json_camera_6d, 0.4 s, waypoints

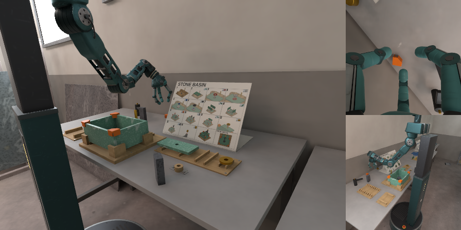R -62 -89 1264, 22 94 27, -95 13 29, 48, tips 0 -32 152, 28 16 152, -28 16 152. Base. Camera 383, -7 -96 -26
{"arm": {"position": [-0.062, -0.089, 1.264], "rotation": [-0.234, 0.320, -0.918, -0.948, 0.134, 0.289], "gripper": 0.048, "thumb": [0.000, -0.032, 0.152], "index": [0.028, 0.016, 0.152], "middle": [-0.028, 0.016, 0.152]}, "base": [0.000, 0.000, 0.000]}

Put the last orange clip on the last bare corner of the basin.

{"arm": {"position": [-0.044, -0.089, 1.364], "rotation": [-0.095, 0.306, -0.947, -0.971, 0.180, 0.156], "gripper": 0.047, "thumb": [0.000, -0.032, 0.152], "index": [0.028, 0.016, 0.152], "middle": [-0.027, 0.016, 0.152]}, "base": [0.000, 0.000, 0.000]}
